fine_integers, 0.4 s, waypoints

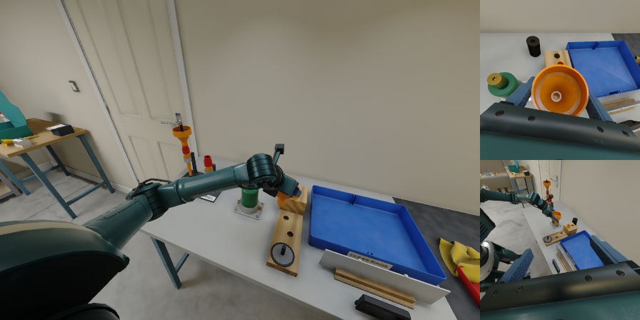R 356 -355 517, 40 78 -47, 91 -31 26, 110. L 551 88 232, 68 -20 -70, -28 -96 0, 87. Base. Head 26 32. Camera 110 39 599, 76 37 -53, 44 -90 0
35568,-35471,51709,-18433,-15391,-13200,11000,55146,8850,23171,27747,-4021,11575,8727,0,0,0,4532,5591

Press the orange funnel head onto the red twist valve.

35558,-35459,51712,-18439,-15394,-13196,11000,57865,21946,29384,28960,-513,12109,7771,-2,-2,0,4529,5590
